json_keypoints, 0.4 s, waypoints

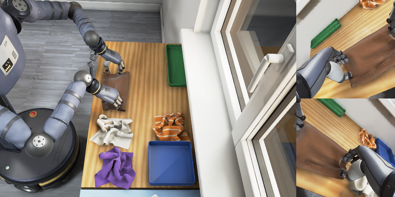R 528 19 797, -3 5 -100, 99 15 -3, 30, tips 16 29 123, 21 71 125, 4 75 125, -13 75 121, -28 77 109. L 501 207 801, -5 -6 -100, -99 -15 6, 33, tips 15 -23 125, 21 -71 126, 4 -71 125, -13 -72 121, -28 -73 109. Base. Camera 755 -698 1846, -4 59 -80, 99 14 5
{"right": {"points": [532.6, 13.3, 917.2, 503.8, 15.7, 798.1, 553.0, 23.1, 796.8], "thumb": [15.9, 28.6, 122.6], "index": [20.9, 71.3, 124.8], "middle": [4.0, 75.4, 124.9], "ring": [-12.7, 75.0, 121.2], "little": [-27.8, 77.5, 109.3]}, "left": {"points": [507.6, 214.3, 920.2, 474.9, 203.0, 802.2, 527.6, 211.0, 799.0], "thumb": [14.6, -22.6, 124.7], "index": [21.1, -71.1, 125.6], "middle": [4.1, -70.9, 125.3], "ring": [-12.6, -71.5, 121.5], "little": [-27.6, -73.5, 109.4]}, "base": [0.0, 0.0, 0.000]}

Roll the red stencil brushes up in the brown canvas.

{"right": {"points": [537.7, 13.4, 919.2, 510.6, 16.2, 800.3, 553.6, 22.7, 798.6], "thumb": [15.4, 29.0, 123.6], "index": [20.9, 68.2, 125.4], "middle": [4.0, 73.3, 124.8], "ring": [-12.7, 70.4, 121.2], "little": [-27.9, 72.8, 109.3]}, "left": {"points": [505.1, 214.1, 919.9, 474.1, 202.7, 801.3, 528.8, 211.0, 799.1], "thumb": [14.7, -21.4, 124.7], "index": [21.1, -72.0, 125.6], "middle": [4.1, -72.1, 125.3], "ring": [-12.6, -72.6, 121.4], "little": [-27.5, -74.6, 109.4]}}
